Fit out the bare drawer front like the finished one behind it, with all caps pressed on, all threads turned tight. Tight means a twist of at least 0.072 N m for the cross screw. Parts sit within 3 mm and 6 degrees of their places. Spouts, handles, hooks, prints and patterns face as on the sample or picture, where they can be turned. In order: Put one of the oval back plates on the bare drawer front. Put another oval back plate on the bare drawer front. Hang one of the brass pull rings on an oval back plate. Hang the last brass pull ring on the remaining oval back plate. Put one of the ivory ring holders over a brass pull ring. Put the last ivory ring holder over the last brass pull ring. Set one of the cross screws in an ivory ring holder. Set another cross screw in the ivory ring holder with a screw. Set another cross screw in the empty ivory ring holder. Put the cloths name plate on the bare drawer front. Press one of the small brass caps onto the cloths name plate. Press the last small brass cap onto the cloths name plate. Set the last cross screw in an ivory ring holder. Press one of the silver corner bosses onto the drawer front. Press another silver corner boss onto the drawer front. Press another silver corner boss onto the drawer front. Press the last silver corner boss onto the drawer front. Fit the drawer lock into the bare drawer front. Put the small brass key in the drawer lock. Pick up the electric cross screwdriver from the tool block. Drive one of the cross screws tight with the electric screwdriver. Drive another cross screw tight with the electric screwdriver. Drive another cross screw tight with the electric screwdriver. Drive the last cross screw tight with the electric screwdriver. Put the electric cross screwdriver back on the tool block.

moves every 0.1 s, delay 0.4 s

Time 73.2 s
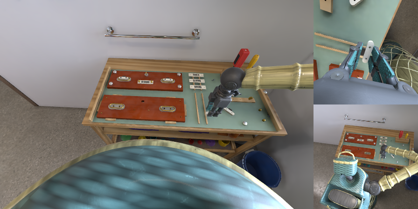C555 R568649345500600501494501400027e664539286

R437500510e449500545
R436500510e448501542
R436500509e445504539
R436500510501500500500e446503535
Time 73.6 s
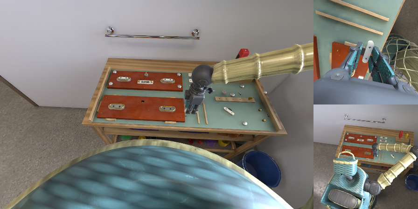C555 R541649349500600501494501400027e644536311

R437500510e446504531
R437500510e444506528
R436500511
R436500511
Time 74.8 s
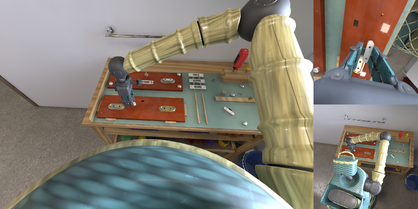C555 R458649361500600501494501400027e570542350

R495513503
R500509501
R501505501
hold
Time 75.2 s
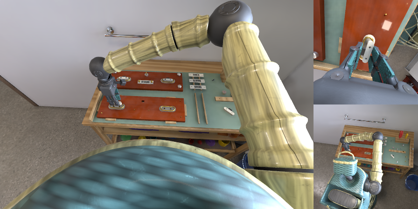C555 R440652364500600501494501400027e551547352

R501501500
hold
R500500500
hold
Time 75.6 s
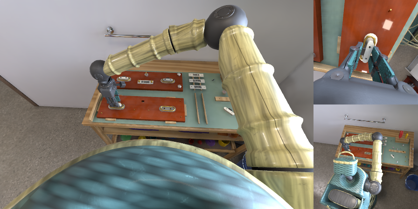C555 R439656364499600501494501400027e549550352

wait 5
R501500500
hold
hold
hold
R500501499
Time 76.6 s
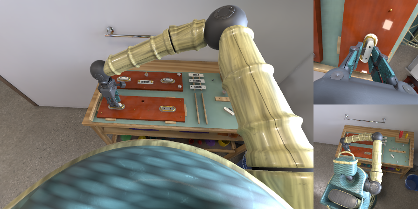C555 R439656364499600501494501400027e549550352

R500503499
R500504500
R500505500
R500505500
R500505500
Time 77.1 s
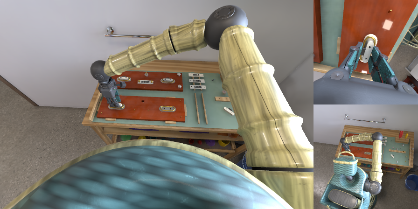C555 R440656364499600501494501400027e550550352

R500505500
R500506500
R500500500
hold
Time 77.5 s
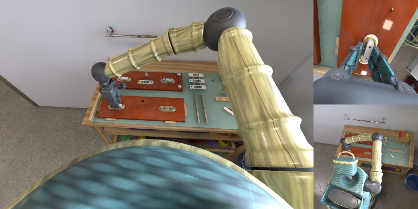C555 R440659364499600501494501400027e549552353

hold
hold
hold
hold
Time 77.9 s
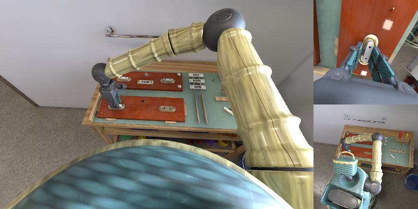C555 R440659364499600501494501400027e549552353

hold
hold
hold
R499500500500500500511
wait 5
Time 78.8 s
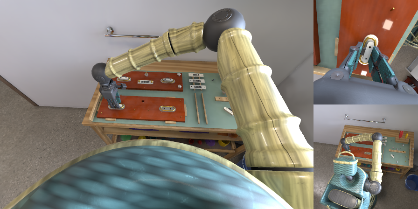C555 R440659364499600501494501400032e549552353

R500492500
R502484500500500500508
R508478499500501500500
R517477499500502500500
R532484499500504500500
R547493498500506500500
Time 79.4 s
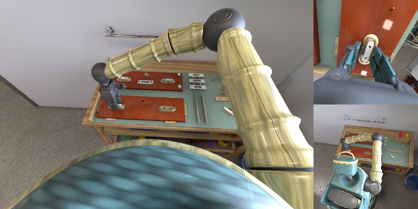C555 R439658364499600501494501400038e549552352

R556498498500508500500
R560499498500508500500
R561500497499508499500
R561500497499508499500
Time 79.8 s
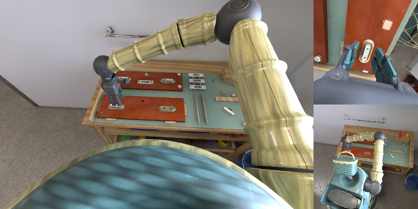C555 R447650364499600502491501400046e558545351

R561500498500509500500
R561500498500509500500
R562500497499508499500
R561500497499508499500
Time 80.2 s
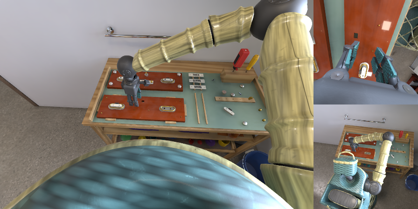C555 R473649363499600502479502402046e581540347

R561500498499508499500e552498473
R561500498500508499500e553499470
R561500498500509500500
R561500497500509500500
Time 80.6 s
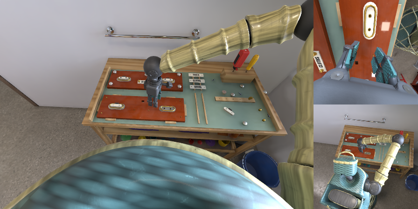C555 R499649361499600502467501406046e604536339

R561500497499508499500
R561500498499508499500
R561500498500508499500e542503459
R560500497500508499500e540505458
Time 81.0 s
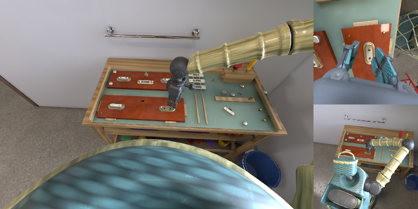C555 R530649360499600502453501412046e633535321

R560500497500508499500e537505457
R560499498500509499500
R561500498500509499500
R560500498500508499500
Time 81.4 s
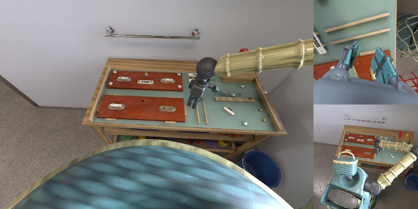C555 R553649359499600502444501417046e647535307

R558500498500508499500
R553501498499507500500e521509462
R539507499500505500500e514512475
R526513500500504499500e507511489
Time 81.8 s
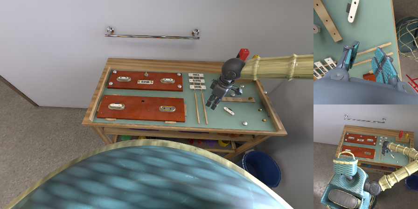C555 R580649358500600502434501425046e663538288

R512515500
R503512500
R500508500
R499504500
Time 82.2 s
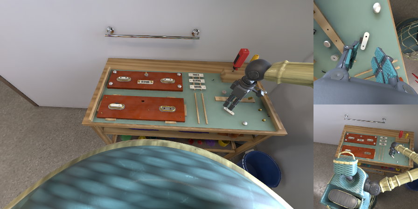C555 R602650357499600502426500432046e671542272

hold
R499500501
hold
hold
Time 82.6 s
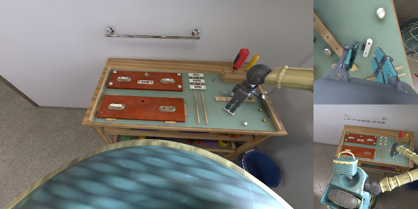C555 R606656357500600501425501434046e672545271

hold
hold
hold
R499499500
